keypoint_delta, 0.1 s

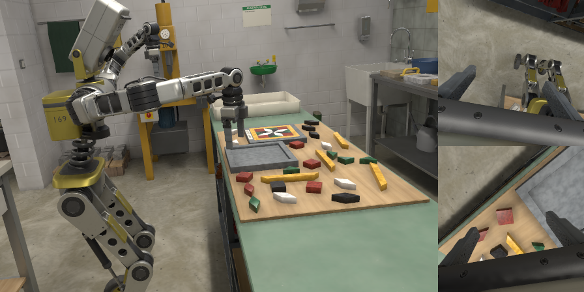R 26 359 1177, 0 100 4, 36 -4 93, 110. L -310 190 1769, 0 100 0, 13 0 -99, 110. Base. Camera 1368, -2 31 95, 100 8 0

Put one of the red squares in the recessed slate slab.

R519527481489496495508504488 L500499500
